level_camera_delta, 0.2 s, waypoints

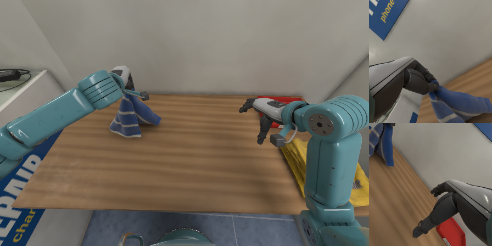R 214 368 302, -5 98 17, -26 -17 95, 96, tips 15 -12 123, 21 106 124, 5 107 125. L -198 336 443, -7 90 42, 16 43 -89, 0, tips 16 -37 125, 21 -53 126, 6 -49 125. Base. Head 0 50. Camera 580, 0 77 64, 100 0 0

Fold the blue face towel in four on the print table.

R500500500t500500500i500500501m500500500 L529468481506506501500t504461480i497528486m499510494 B500500500
